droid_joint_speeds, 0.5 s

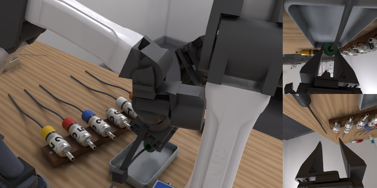R joints 17 11 97 48 54 -53, 414 -117 926, 15 66 -74, -98 21 -1, 47. L joints 74 42 67 65 131 65, 262 -111 845, 65 12 -75, 5 98 19, 31. Camera -172 -339 1267, 73 45 -51, 57 -82 8

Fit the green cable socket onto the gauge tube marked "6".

[0.00, 0.00, 0.00, 0.00, 0.00, 0.00, 0.38, 0.07, -0.01, -0.42, 0.47, 0.00, 0.09, 0.65]
